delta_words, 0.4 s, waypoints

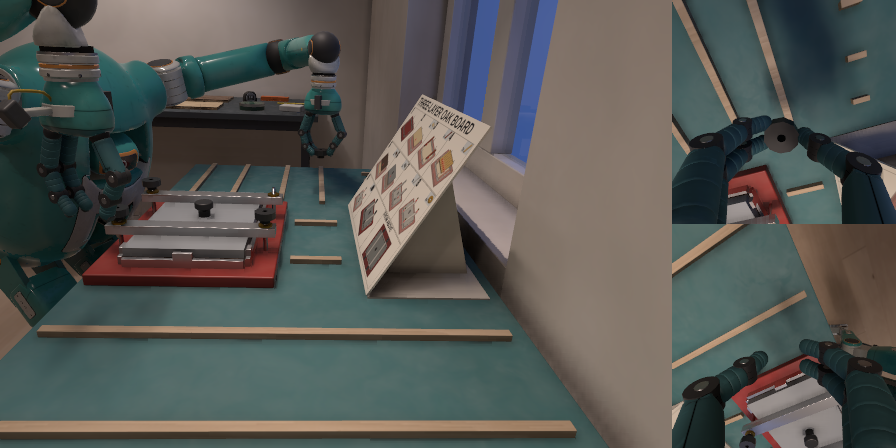R -293 194 533, 0 100 -1, -92 0 39, 32, tips 0 -25 145, 12 24 146, -12 24 146. L -25 242 1120, 1 100 0, 95 -1 -30, 25, tips 0 21 144, 12 -20 146, -12 -22 146. Base. Camera 1178, 1 36 93, 100 -4 0

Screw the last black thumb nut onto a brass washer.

R left 1 tipaway 0 close 1t500501500i500500500m500500500 L left 44 near 107 ccw 37 close 14t500474488i500519493m500522491 B500500500
